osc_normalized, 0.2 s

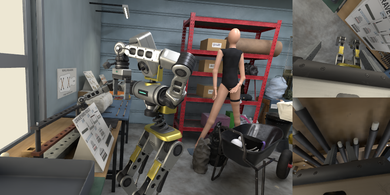R 273 -575 20, -30 17 -94, -51 -86 0, 27. L 357 188 398, 0 0 -100, 0 -100 0, 110. Base. Camera 733 966 541, -55 -82 -17, -83 55 7

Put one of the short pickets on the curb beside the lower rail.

[-0.009, 0.006, -0.019, 0.000, 0.000, 0.000, 0.52, 0.000, 0.000, 0.000, 0.000, 0.000, 0.000, -1.00, 0.000, 0.000, 0.000]
